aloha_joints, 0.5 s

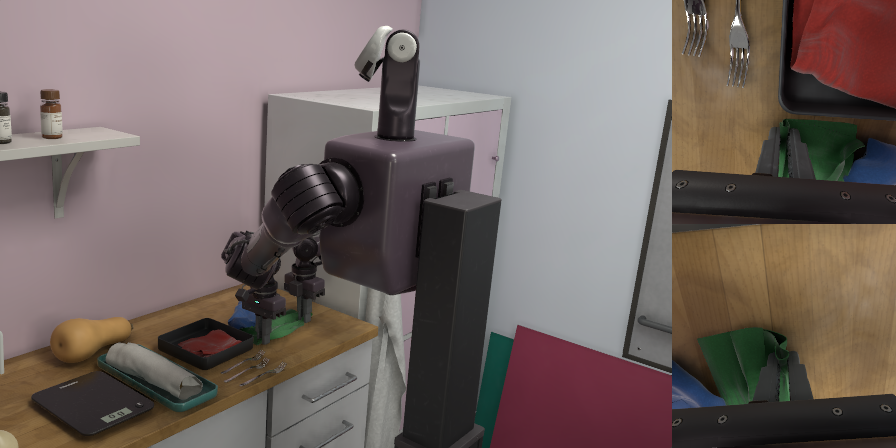R joints 17 3 15 74 -67 -95 -38, 497 -274 895, -3 -5 -100, -100 0 3, 9. L joints 46 -13 -49 38 -71 -61 25, 476 -93 895, -2 0 -100, 100 2 -2, 8. Torso joints 896. Base. Camera -739 1156 1708, 60 -75 -27, -77 -64 6
[0.803, -0.233, -0.859, 0.665, -1.244, -1.070, 0.434, 0.08, 0.298, 0.059, 0.258, 1.290, -1.166, -1.651, -0.666, 0.08, 0.896, 0.000, 0.000, 0.000]

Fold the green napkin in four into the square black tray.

[0.804, -0.233, -0.856, 0.666, -1.251, -1.073, 0.440, 0.04, 0.299, 0.052, 0.269, 1.295, -1.170, -1.660, -0.670, 0.03, 0.896, 0.000, 0.000, 0.001]
